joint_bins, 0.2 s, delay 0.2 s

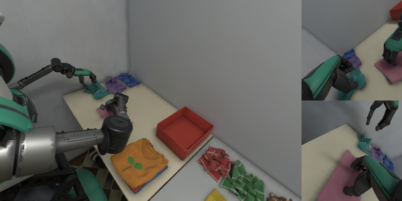R joints 67 10 -93 67 96 -42 -45, 451 127 27, 0 3 -100, 0 100 3, 66, tips 14 6 124, 21 87 125, 4 87 125, -13 88 122, -28 90 109. L joints -18 33 16 134 28 -65 14, 416 322 159, 21 1 -98, -98 -1 -21, 36, tips 14 -21 125, 21 -72 125, 4 -73 125, -13 -73 122, -28 -75 109. Torso joints 311. Base. Camera 166 -516 707, 54 55 -63, 76 -65 8

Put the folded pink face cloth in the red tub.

127 127 128 127 128 128 127 176 128 128 128 128 128 128 128 128 128 128 128 128 128 128 128 128 128 128 128 128 128 128 96 128 128 128 128 128 128 128 128 128 128 128 128 128 128 128 128 128 128 128
